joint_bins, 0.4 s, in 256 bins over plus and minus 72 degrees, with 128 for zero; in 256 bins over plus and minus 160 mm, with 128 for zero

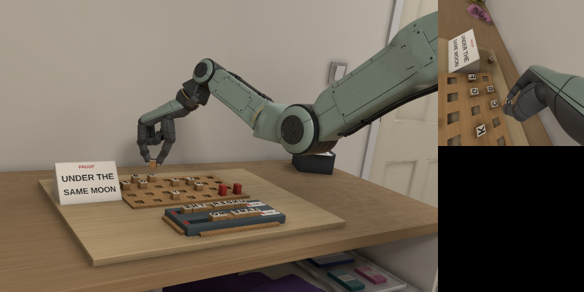R joints -1 44 63 22 -77 -37, 811 97 81, 1 0 -100, 78 62 0, 4, tips 20 38 148, 22 71 150, 8 53 82, -13 48 73. Torso joints 661. Camera -211 729 398, 75 -62 -22, -61 -78 12

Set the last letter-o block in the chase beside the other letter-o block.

124 111 163 117 117 151 0 128 128 128 128 128 128 128 128 126 128 129 125 128
